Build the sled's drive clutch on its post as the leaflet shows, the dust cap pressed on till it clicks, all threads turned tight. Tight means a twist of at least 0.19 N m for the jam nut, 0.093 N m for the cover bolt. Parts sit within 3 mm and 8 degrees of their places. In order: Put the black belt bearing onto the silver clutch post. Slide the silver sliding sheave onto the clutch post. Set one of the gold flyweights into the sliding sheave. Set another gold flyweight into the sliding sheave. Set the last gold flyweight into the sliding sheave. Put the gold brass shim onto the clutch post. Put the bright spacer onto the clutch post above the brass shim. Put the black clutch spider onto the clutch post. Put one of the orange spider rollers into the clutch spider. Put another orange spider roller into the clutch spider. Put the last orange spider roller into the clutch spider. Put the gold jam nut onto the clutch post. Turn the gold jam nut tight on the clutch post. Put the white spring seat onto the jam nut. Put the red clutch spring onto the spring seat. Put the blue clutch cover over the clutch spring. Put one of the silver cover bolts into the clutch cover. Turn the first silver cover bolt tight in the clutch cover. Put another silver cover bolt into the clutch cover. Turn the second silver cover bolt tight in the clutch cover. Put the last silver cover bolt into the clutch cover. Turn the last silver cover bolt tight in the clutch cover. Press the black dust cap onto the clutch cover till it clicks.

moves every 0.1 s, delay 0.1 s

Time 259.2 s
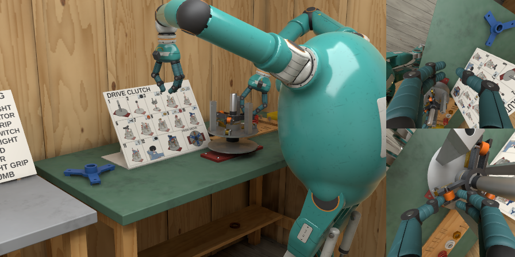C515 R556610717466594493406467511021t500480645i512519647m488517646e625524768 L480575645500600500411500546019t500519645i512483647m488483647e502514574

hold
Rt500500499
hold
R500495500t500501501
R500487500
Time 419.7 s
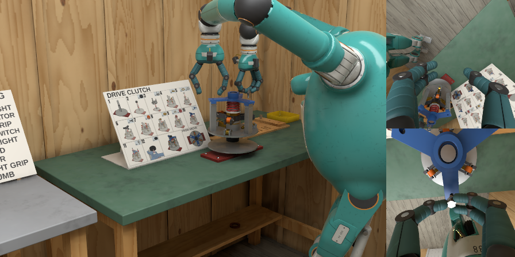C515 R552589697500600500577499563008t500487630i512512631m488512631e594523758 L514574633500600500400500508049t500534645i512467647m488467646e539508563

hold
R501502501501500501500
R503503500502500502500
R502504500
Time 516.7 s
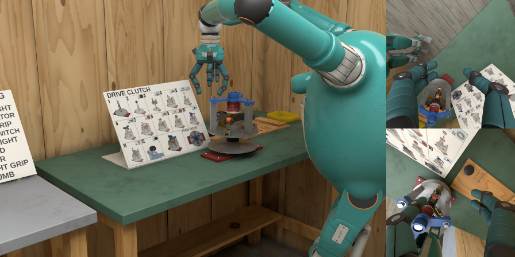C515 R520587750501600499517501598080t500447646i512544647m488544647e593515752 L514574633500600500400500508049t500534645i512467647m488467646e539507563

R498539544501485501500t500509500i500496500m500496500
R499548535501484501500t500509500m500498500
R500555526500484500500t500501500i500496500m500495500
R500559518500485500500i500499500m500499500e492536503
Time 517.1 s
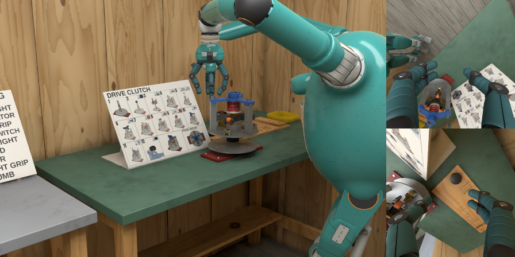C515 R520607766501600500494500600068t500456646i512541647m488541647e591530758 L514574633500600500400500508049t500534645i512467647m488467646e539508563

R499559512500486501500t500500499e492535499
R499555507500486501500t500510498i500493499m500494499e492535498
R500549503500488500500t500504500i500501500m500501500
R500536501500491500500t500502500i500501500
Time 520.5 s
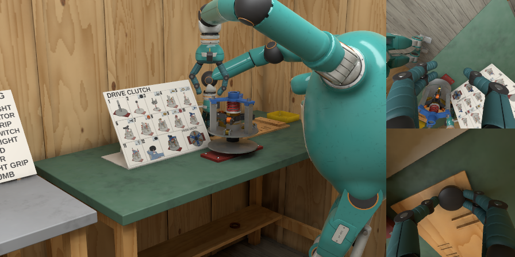C515 R519644769500600500468500595044t500470645i512531646m488531646e586555755 L514574633500600500400500508049t500534645i512467647m488467646e539507563

R505454499500501500500
R512446497
R519444494500502500500
R525445490e528450515
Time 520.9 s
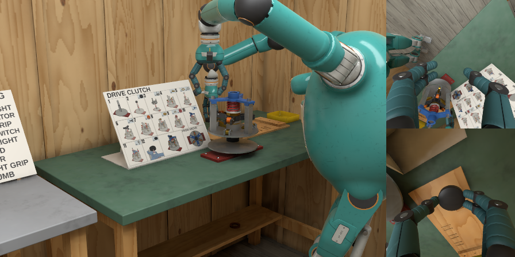C515 R523624768500600500469499595044t500470645i512531646m488531646e594536762 L514574633500600500400500508049t500534645i512467647m488467646e539507563

R530448486500502499500
R533452480500503499500
R534456475
R533461468499502499500
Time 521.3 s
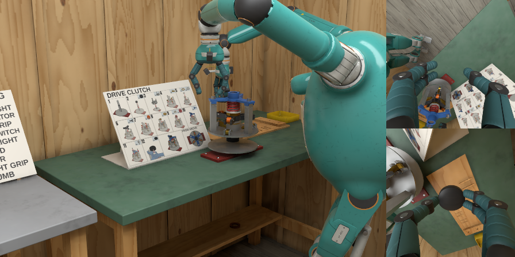C515 R536601761499600501473499596044t500470645i512531646m488531646e609517767 L514574633500600500400500508049t500534645i512467647m488467646e539507563

R530465461499503499500e524470498
R523469453500503499500
R514473447500502499500
R503479444500502500500
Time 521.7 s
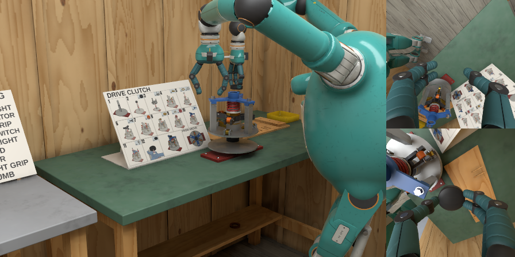C515 R547587743499600501476499597044t500470645i512531646m488531646e615505764 L514574633500600500400500508049t500534645i512467647m488467646e539508563

R493485443500502500500e478484474
R484491447499502499500e471488470
R479496453
R483505467
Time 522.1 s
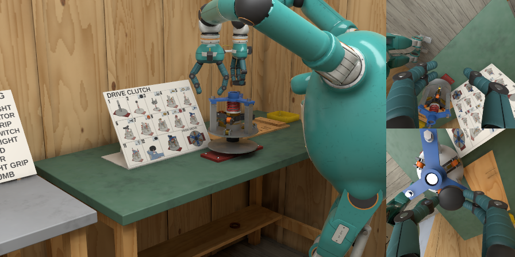C515 R543580719500600501479499598044t500470645i512531646m488531646e604500752 L514574633500600500400500508049t500534645i512467647m488467646e539507563

R490510484
R495508495500500501500
R499504499
hold
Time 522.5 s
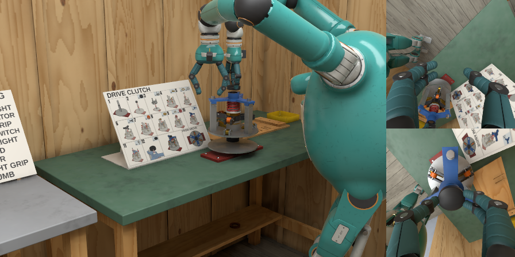C515 R539584712500600501479499598044t500470645i512531646m488531646e600502749 L514574633500600500400500508049t500534645i512467647m488467646e539507563

hold
R500504501499500500500
R500507501498500499500
R500508501
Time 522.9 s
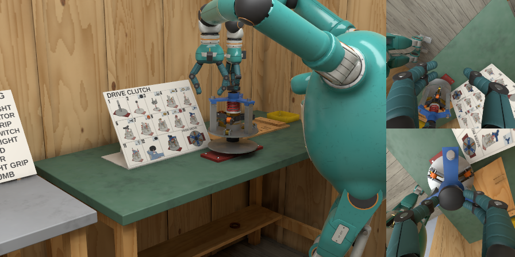C515 R539585712500600500479500598044t500470645i512531646m488531646e599503750 L514574633500600500400500508049t500534645i512467647m488467646e539507563

R500507500
R500505500
hold
hold
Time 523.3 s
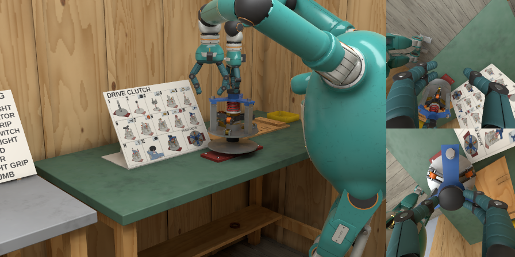C515 R539587712500600499479501598044t500470645i512531646m488531646e599504750 L514574633500600500400500508049t500534645i512467647m488467646e539507563

hold
R500501500
R500503500
R500505500501500500500
R500505500
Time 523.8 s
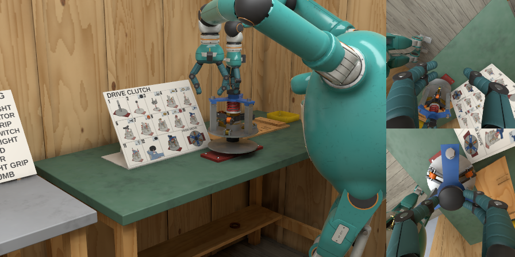C515 R539588712500600499479501598044t500470645i512531646m488531646e598504750 L514574633500600500400500508049t500534645i512467647m488467646e539507563

R500505500
R500507500
R500508500
R500507500500500500500
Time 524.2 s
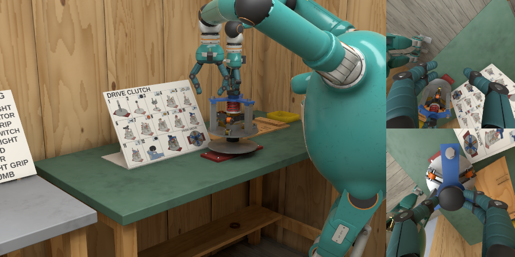C515 R539589712500600500479500598044t500470645i512531646m488531646e598504750 L514574633500600500400500508049t500534645i512467647m488467646e539507563

hold
hold
R500504500
R500502500
R500500500
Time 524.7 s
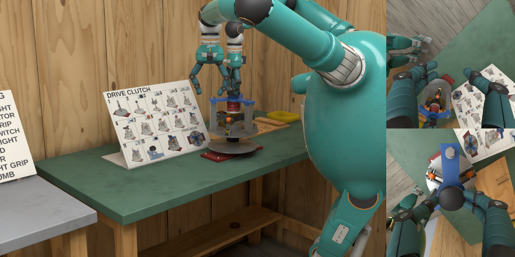C515 R540589712500600500479500598044t500470645i512531646m488531646e598504750 L514574633500600500400500508049t500534645i512467647m488467646e539507563

R500498500
R500498500
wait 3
R500500500
hold
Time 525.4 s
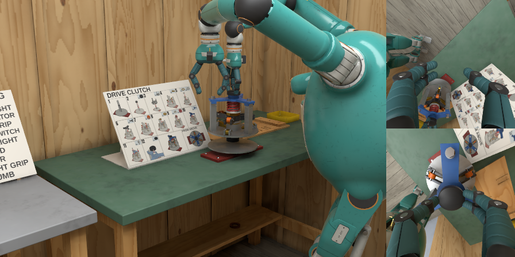C515 R540588712500600500479500598043t500470645i512531646m488531646e599504750 L514574633500600500400500508049t500534645i512467647m488467646e539507563

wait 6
Rt500517496i500486497m500486497
Rt500505499i500496499m500496499
Rt500499500i500501500m500501500
Rt500498500i500502500m500502500
Rt500497500i500503500m500503500
Rt500496500i500504500m500504500
Rt500493500i500506500m500506500
Rt500495500i500504500m500504500
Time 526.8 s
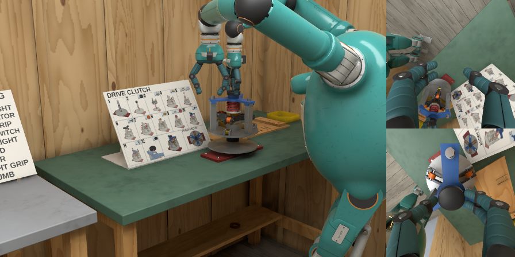C515 R540588712500600500479500598052t500465645i512535646m488535646e599504750 L514574633500600500400500508049t500534645i512467647m488467646e539507563

hold
hold
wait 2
R500491500
R500482500
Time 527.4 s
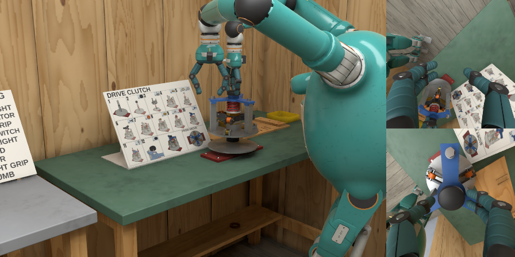C515 R540588712500600500479500598059t500461645i512538646m488538646e599504750 L514574633500600500400500508049t500534645i512467647m488467646e539507563

R504476504
R509474511
R518474522
R526477532e537491521
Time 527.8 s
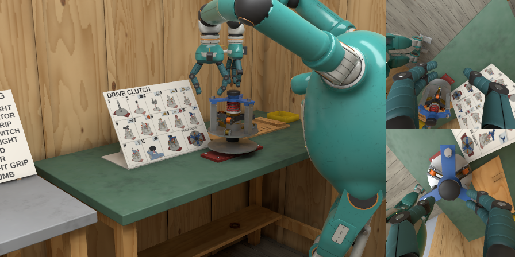C515 R542577716500600500479500598059t500461645i512538646m488538646e607500754 L514574633500600500400500508049t500534645i512467647m488467646e539507563

R532480539500500500500e543494524
R533482540e545498524
R531486538
R527486533
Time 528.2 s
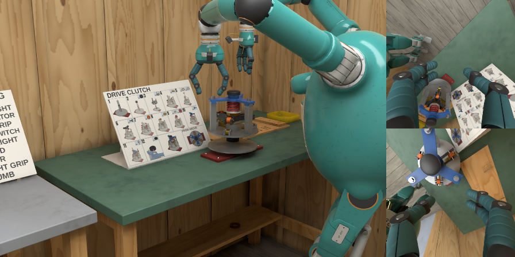C515 R556569732499600500479500598059t500461645i512538646m488538646e626499764 L514574633500600500400500508049t500534645i512467647m488467646e539507563

R520491525
R513494516
R506497508
hold
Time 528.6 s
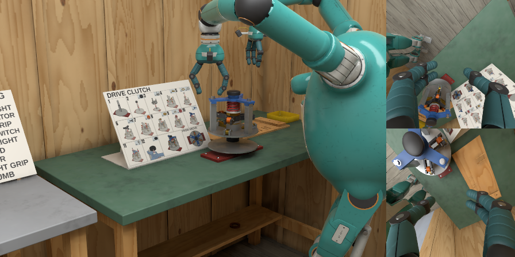C515 R564565742499600500479500598059t500461645i512538646m488538646e634501768 L514574633500600500400500508049t500534645i512467647m488467646e539507563

hold
hold
hold
hold
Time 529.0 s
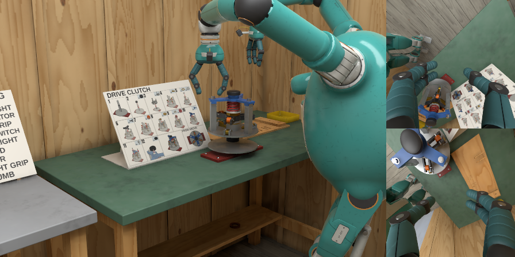C515 R564565742500600500479500598059t500461645i512538646m488538646e634501768 L514574633500600500400500508049t500534645i512467647m488467646e539507563

hold
hold
hold
hold
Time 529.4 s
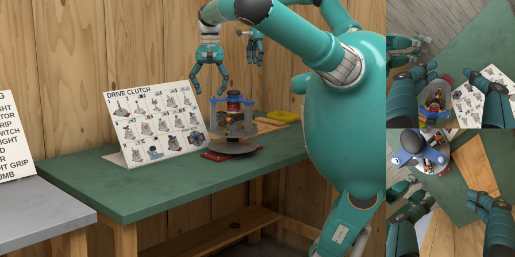C515 R564565742500600500479500598059t500461645i512538646m488538646e634501768 L514574633500600500400500508049t500534645i512467647m488467646e539507563

hold
hold
hold
hold
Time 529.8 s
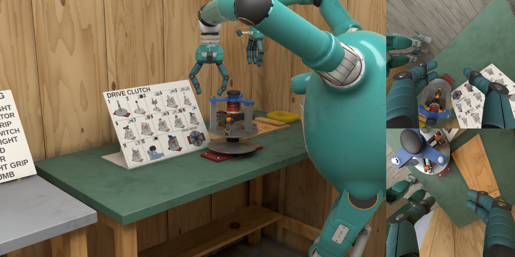C515 R564565742500600500479500598059t500461645i512538646m488538646e634501768 L514574633500600500400500508049t500534645i512467647m488467646e539507563

done
